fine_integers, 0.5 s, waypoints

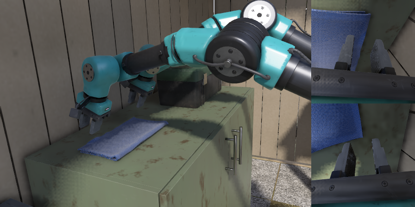R 850 -179 88, 38 -2 -92, 92 -13 38, 32. L 885 97 88, 37 -9 -92, 92 -13 38, 32. Camera 394 784 381, 35 -90 -28, -94 -34 -7
85039,-17895,8817,21329,18706,4025,3152,88485,9719,8826,21280,18297,3264,3161

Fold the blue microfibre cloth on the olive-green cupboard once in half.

77175,-16975,13573,21528,19478,5835,3152,80696,11063,13646,20938,17488,1636,3161
